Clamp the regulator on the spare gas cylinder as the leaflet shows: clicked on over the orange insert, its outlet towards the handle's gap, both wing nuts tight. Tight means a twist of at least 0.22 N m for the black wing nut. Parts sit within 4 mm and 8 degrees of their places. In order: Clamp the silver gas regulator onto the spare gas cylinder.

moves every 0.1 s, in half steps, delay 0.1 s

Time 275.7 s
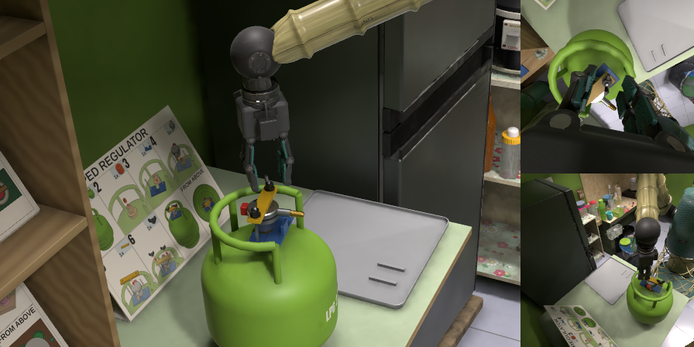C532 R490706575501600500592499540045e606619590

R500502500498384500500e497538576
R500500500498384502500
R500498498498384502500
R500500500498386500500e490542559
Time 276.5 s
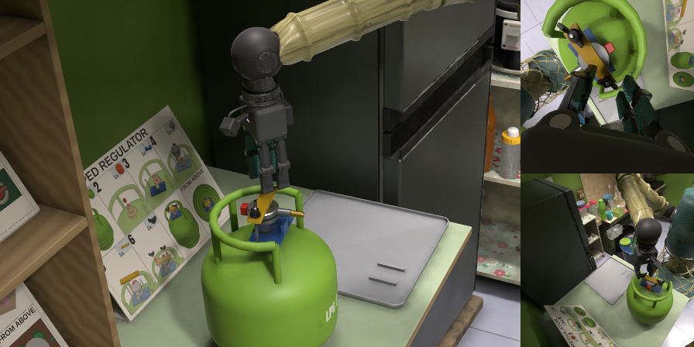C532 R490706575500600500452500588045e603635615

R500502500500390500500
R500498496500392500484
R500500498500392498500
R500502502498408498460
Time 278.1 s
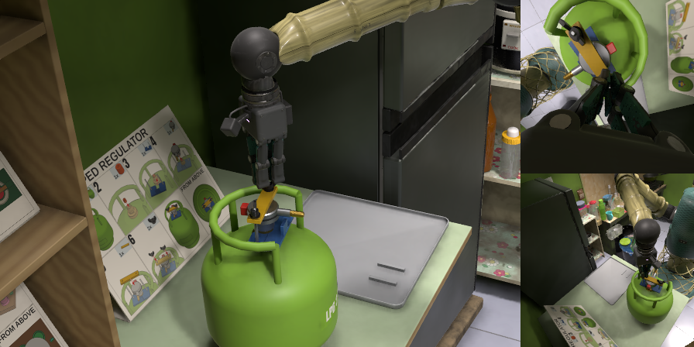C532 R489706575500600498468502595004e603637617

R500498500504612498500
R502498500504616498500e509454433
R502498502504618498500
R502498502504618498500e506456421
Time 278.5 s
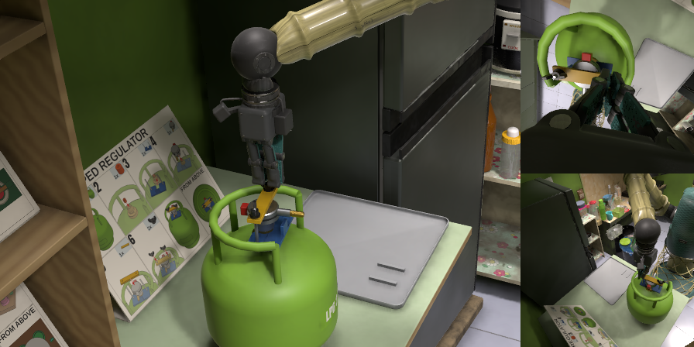C532 R489706575500600499551501586004e605627604

R502498502502616498500
R502498502502616498539
R502498504502582498500e499476436
R500498502502534498500
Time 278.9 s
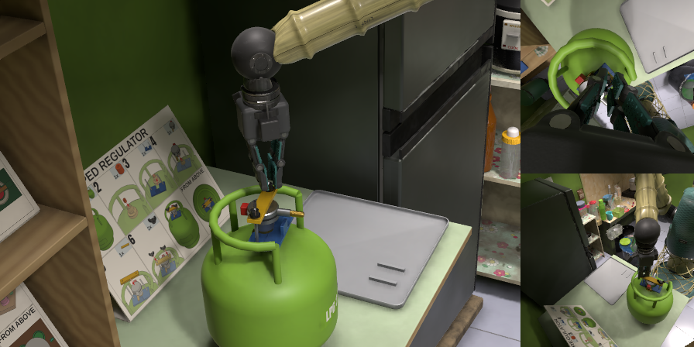C532 R490706575500600499599500517022e606619589

hold
R500500500502498500500
R502500500500464500500
R502498498500416500500
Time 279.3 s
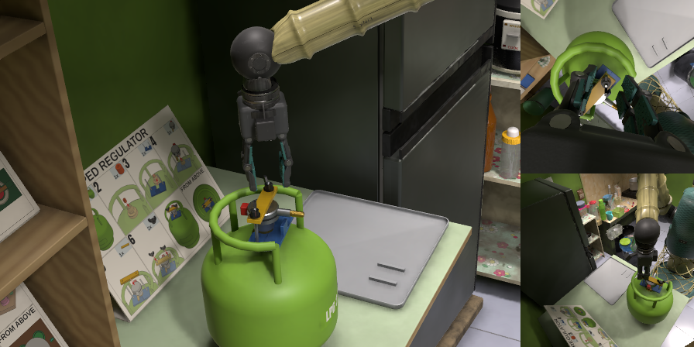C532 R490706575500600500599500514045e606617584

R498502502498390500500e497532574
R498502500498382500500
R500500496500384500500
R500500498498384500500
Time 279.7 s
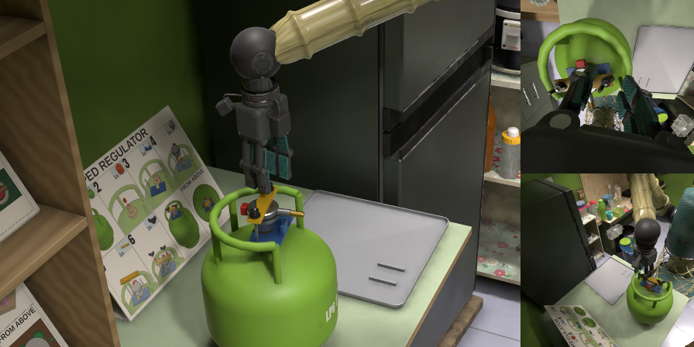C532 R490706575500600500547500588045e605626603

R500500500498386500500e492544561
R500502502498388500500
R500500498498388500500
R500500498498390500500e487542545
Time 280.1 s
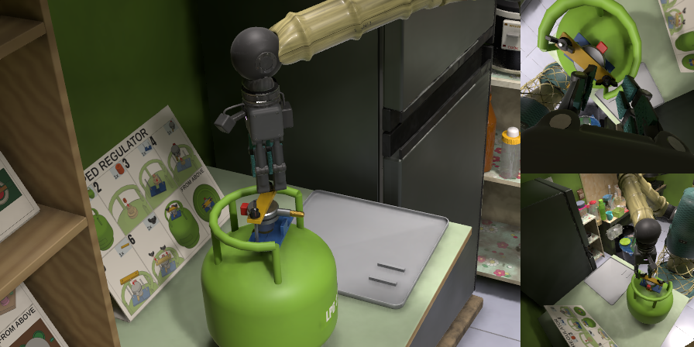C532 R490706575500600500473500596045e603634613

R500500500500390500500
R500500498500390500500
R500500498498390500484
R500502500498392500500
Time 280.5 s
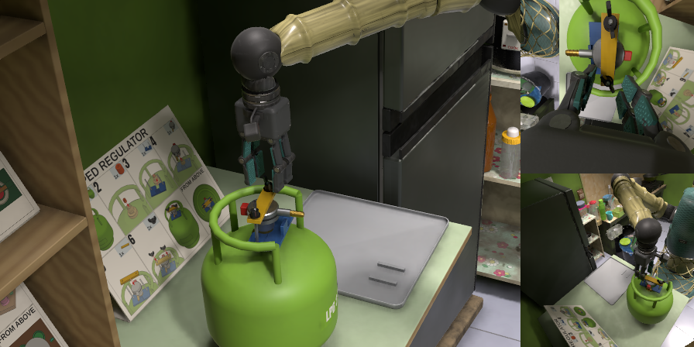C532 R490706575500600500410500543045e601643622

R500502500500408500460e490532523
R500500498500448498470
R500498496500484498500
hold
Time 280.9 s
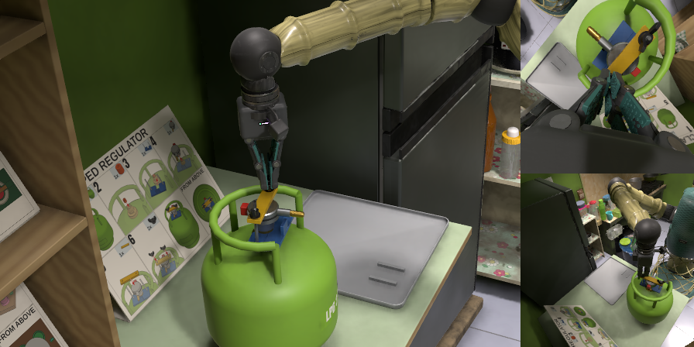C532 R489706575500600500401500489004e598650628

R502498498
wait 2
R502498498500542500500
R502498498500584500500
R500498498500596500500
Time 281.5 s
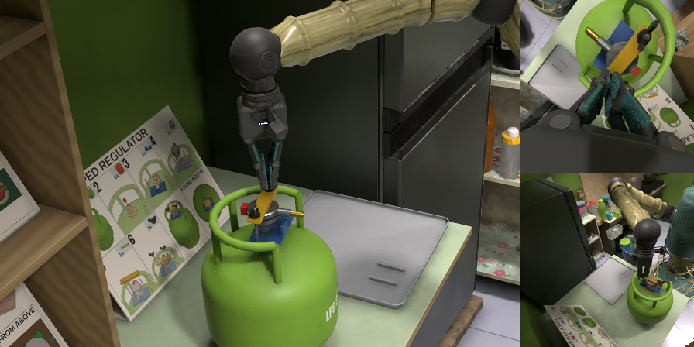C532 R489706575500600500400500502004e599649627

R500498498502598500500
R500498498502596500500e513456463
R500498498502596500500
R498498498502598500500
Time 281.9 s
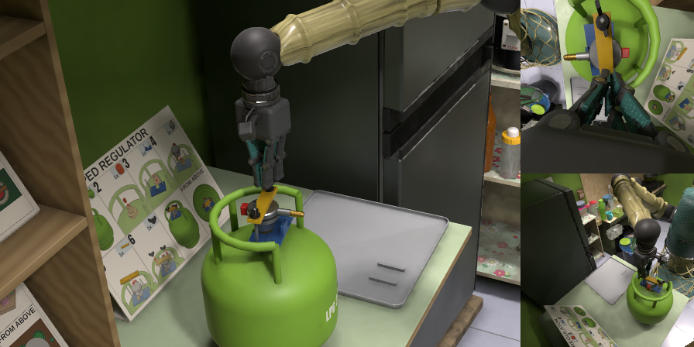C532 R490706575500600499428501569004e601641621

R498498500502596500500
R498498500502596500500
R498498500502592498500e508460449
R498498502502568498500
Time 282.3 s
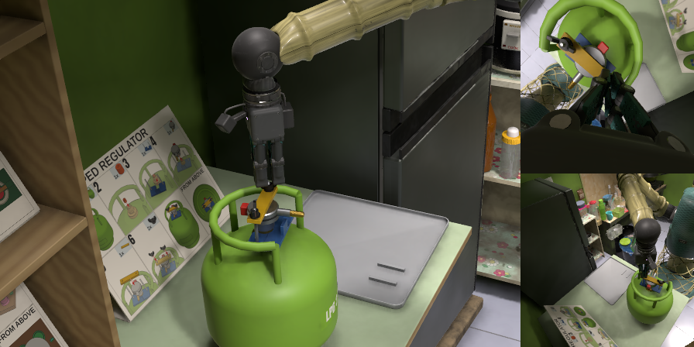C532 R490706575500600499501501600004e604631610

R498498502504542498500
R498498502502522498500
R498498502500512498500
R498498504500510498500
